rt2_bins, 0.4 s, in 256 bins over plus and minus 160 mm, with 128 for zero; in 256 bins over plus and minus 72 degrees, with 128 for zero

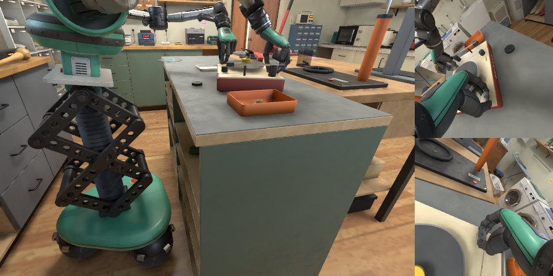R 620 -281 931, -1 1 -100, 80 -60 -1, 17, tips 13 30 124, 24 62 125, 6 61 125, -10 41 57, -22 41 52. L 541 -27 932, 0 1 -100, 17 98 1, 17, tips 17 -30 124, 24 -62 125, 7 -62 125, -9 -41 58, -21 -40 53. Base. Camera 72 -900 1057, 37 80 -47, 91 -41 1

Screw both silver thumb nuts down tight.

0 128 128 129 127 128 98 250 129 129 127 128 128 128 128 128 128 128 128 128 128 129 127 127 128 129 127 129 98 248 128 128 128 128 128 128 128 128 128 127 127 128 128 127 127 128 128 128
